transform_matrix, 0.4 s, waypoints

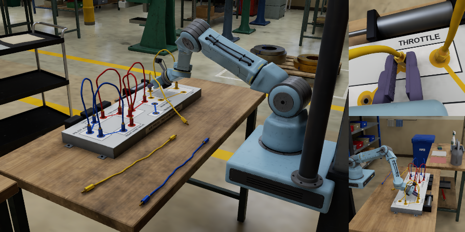R 763 -245 78, 85 1 -52, 1 -100 0, 14. Base. Camera -180 1164 685, 46 -79 -42, -86 -50 1
matrix: 0.521 0.015 0.853 0.763 0.010 -1.000 0.011 -0.245 0.854 0.003 -0.521 0.078; gripper: 0.014
base: 0.000 0.000 0.000

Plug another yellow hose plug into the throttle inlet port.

matrix: 0.531 0.013 0.847 0.764 0.010 -1.000 0.009 -0.245 0.847 0.004 -0.531 0.072; gripper: 0.000
